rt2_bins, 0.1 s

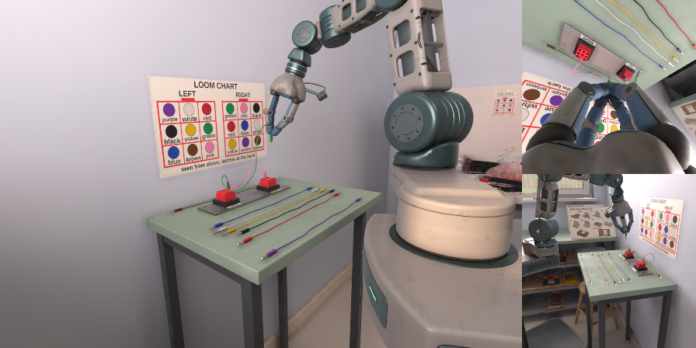R 386 -398 1071, 38 2 -92, 61 75 27, 1, tips 0 -8 159, 9 0 160, 0 12 161, -11 0 161. Base. Camera 239 434 1120, 22 -95 -22, -98 -22 -4

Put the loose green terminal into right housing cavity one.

0 134 110 123 128 131 139 255 128 128 128 128 128 128 128 128 128 128 128 128 128 128 128
